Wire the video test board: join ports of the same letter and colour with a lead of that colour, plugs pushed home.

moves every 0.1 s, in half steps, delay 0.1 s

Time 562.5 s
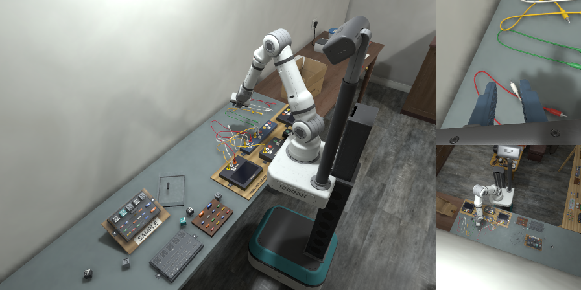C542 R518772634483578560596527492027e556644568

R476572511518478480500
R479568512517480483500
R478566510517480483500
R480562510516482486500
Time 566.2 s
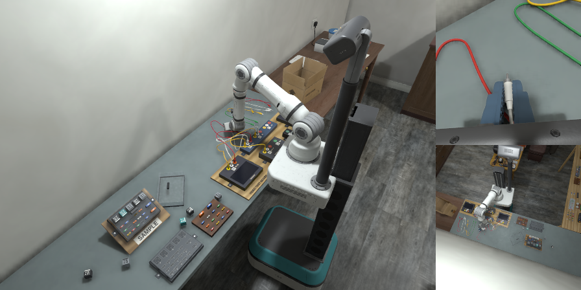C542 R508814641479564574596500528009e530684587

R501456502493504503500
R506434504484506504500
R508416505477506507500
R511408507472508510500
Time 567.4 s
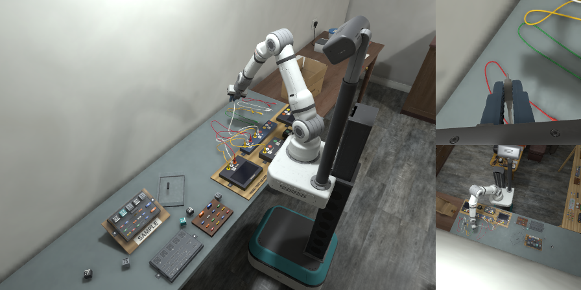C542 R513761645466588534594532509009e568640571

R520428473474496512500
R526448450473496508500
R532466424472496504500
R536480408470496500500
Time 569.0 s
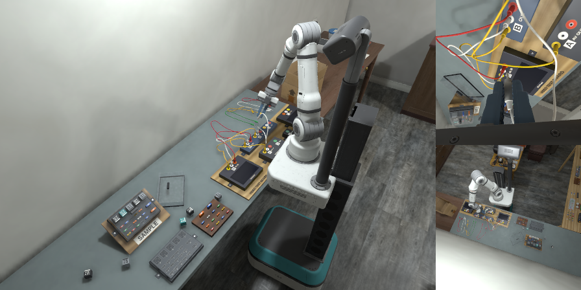C542 R552758585458582462589529464009e588632562

R548546467471520496500
R546552474474522493500
R540564481481518490500
R530576484487512488500
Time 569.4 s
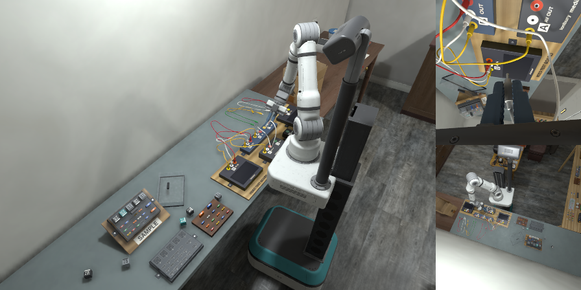C542 R562769578453575452582516445009e592639577

R515582490490504485500
R504580492494496485500
R494568485497492486500
R490552478498490490500
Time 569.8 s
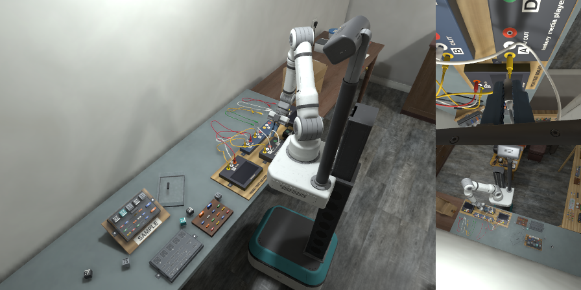C542 R564786576460575448582504443009e588652593

R489534481500490494500
R491518488500492496500
R496506495
R499502498
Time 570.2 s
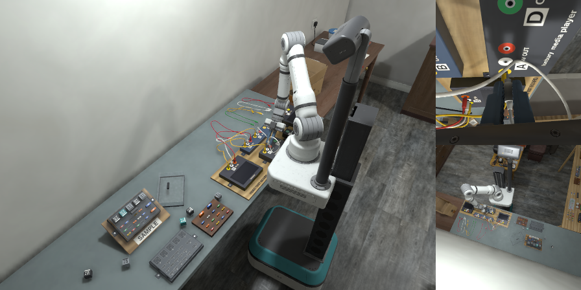C542 R562793572468577445586500449009e583656596

hold
hold
hold
R500504500
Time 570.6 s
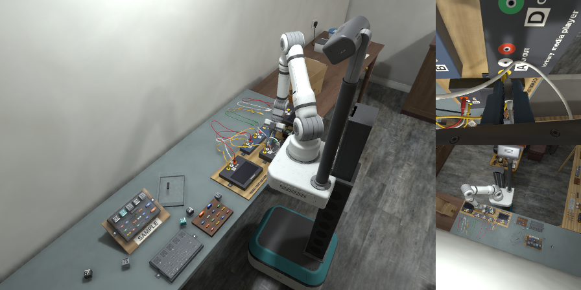C542 R562793572467577445586500449009e583656596

R500508500
R498510501
R498510501
R498510501
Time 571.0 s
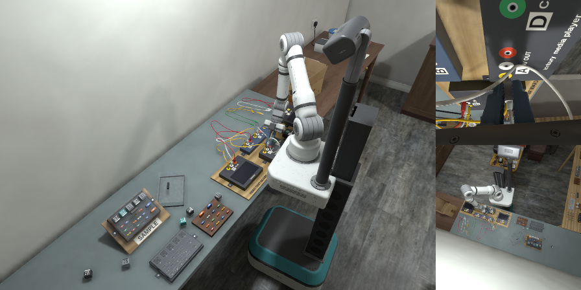C542 R562795572467577445586500449009e582658597

R500510500
R500510500
R500510500
R500512500
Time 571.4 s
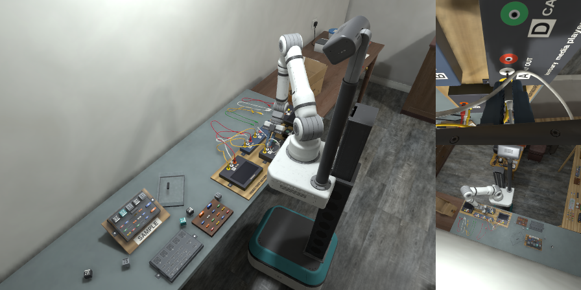C542 R562797572467577445586500449009e582660599

R500512500
R500512500
R500514500
R500516500
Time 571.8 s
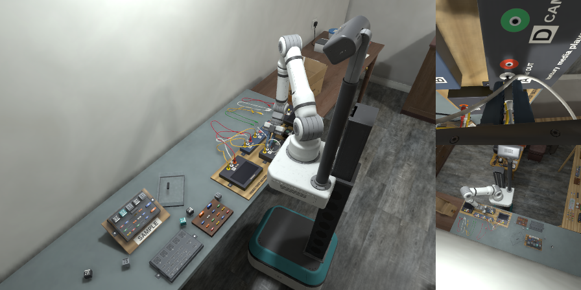C542 R562799572467576444586500449009e582662601

R499520498
R499524498
R499522498
R499520498
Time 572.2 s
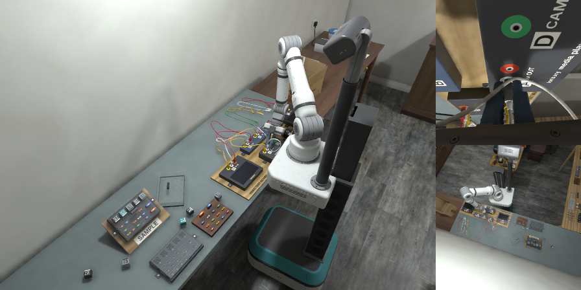C542 R562800572466576444586500449009e582663602

hold
hold
R500510500
R500502500503500497510
R502500499503500497509
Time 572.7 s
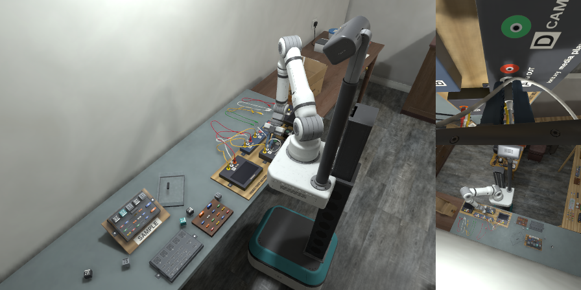C542 R562800572467576444586500449009e582663602

hold
hold
R500498500
R502492506
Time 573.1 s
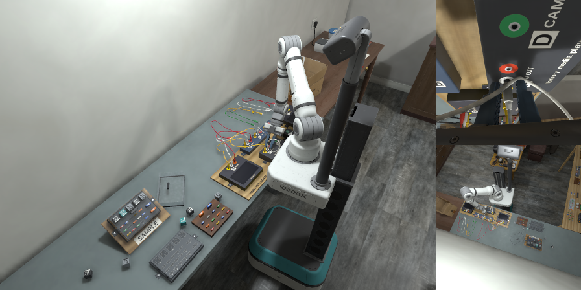C542 R562800572467577445586500449018e581662601

R506484511
R510470522
R513456529502498499500
R508442533507496502500
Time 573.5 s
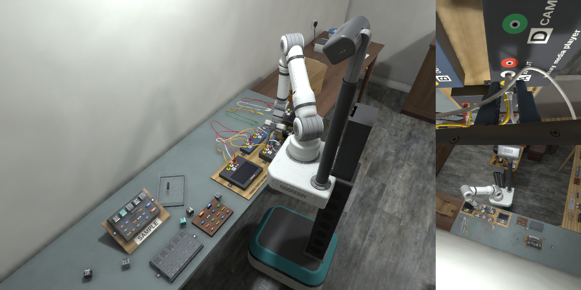C542 R564794576468577445586500449018e584656597

R500434534514496503500
R489426534520494503500
R480420531527492505508
R474418529530492506500
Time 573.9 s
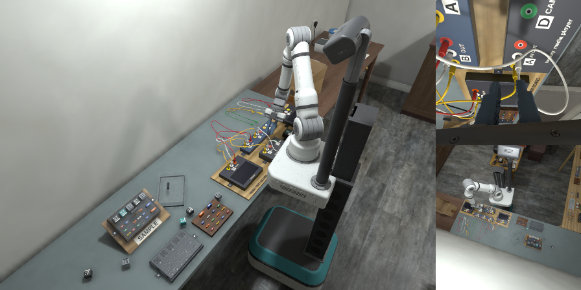C542 R562778584468584456588509454018e586641579

R473420531530492506500
R470430535530494506500
R469446537528498507500
R467466538526506505500
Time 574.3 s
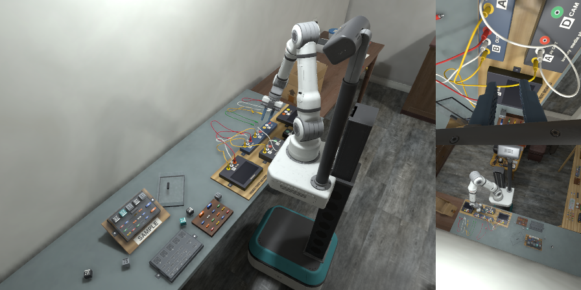C542 R556763591466590475589523461026e588630559

R467484538523514504500
R468494535522522502500
R472498534522526502500
R473500531523526500500
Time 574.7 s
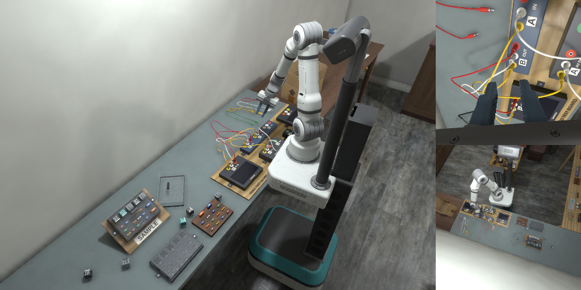C542 R549760599462592496583532453026e587629553

R474498533525526499500
R472498534525526497500
R474498533522526496500
R473500531521526494500
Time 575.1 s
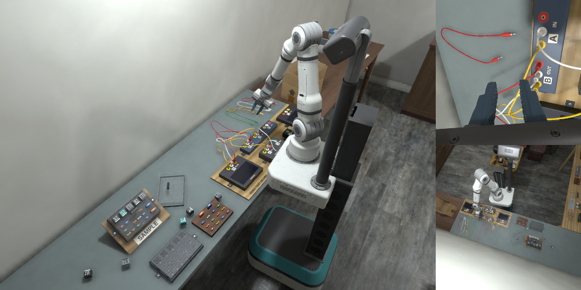C542 R544760605464592516574539445026e585628550

R475502531521526492500
R479510525519528489500
R482518522516528486500
R485526516511526483500
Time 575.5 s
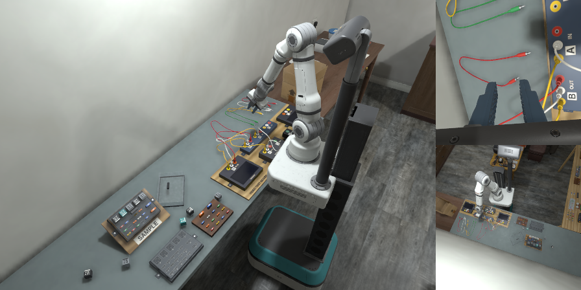C542 R539762611479590537564542436026e578629551

R490532512509526479500
R493536509506526476500
R495536508506526476500
R496536508504526477500
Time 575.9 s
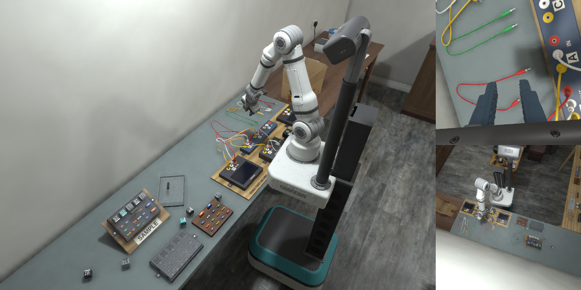C542 R537770614502590544557535426026e565635557

R494534507504526477500
R494534507504526477500
R495534504504528477500
R496532506503528480500
